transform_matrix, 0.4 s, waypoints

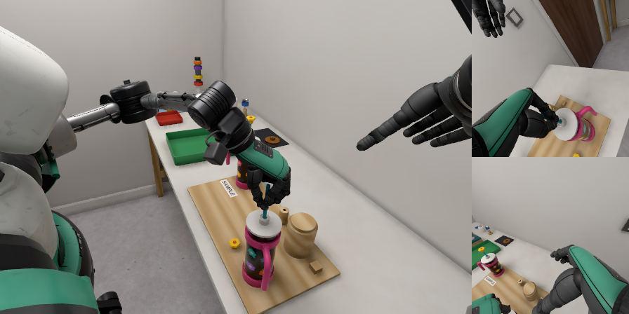R 541 -218 431, 1 58 -82, 100 -2 0, 96, tips 15 -12 123, 21 106 124, 4 106 125, -13 107 122, -28 104 102. L 444 -83 246, 4 4 -100, -77 64 0, 0, tips 14 -40 125, 23 -46 124, 6 -58 126, -10 -42 59, -22 -40 54. Camera 156 -356 593, 52 67 -53, 81 -59 4
right matrix: 0.017 1.000 0.006 0.541 0.818 -0.018 0.575 -0.218 0.575 -0.005 -0.818 0.431; gripper: 0.096; thumb: 0.015 -0.012 0.123; index: 0.021 0.106 0.124; middle: 0.004 0.106 0.125; ring: -0.013 0.107 0.122; little: -0.028 0.104 0.102
left matrix: -0.641 -0.766 0.036 0.444 -0.765 0.642 0.039 -0.083 -0.054 -0.002 -0.999 0.246; gripper: 0.000; thumb: 0.014 -0.040 0.125; index: 0.023 -0.046 0.124; middle: 0.006 -0.058 0.126; ring: -0.010 -0.042 0.059; little: -0.022 -0.040 0.054

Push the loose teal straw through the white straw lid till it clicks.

right matrix: 0.017 1.000 0.007 0.541 0.818 -0.018 0.575 -0.218 0.575 -0.004 -0.818 0.431
left matrix: -0.642 -0.766 0.034 0.443 -0.765 0.643 0.040 -0.083 -0.052 -0.001 -0.999 0.209; thumb: 0.016 -0.045 0.123; index: 0.023 -0.047 0.125; middle: 0.006 -0.053 0.124; ring: -0.010 -0.042 0.060; little: -0.021 -0.040 0.054
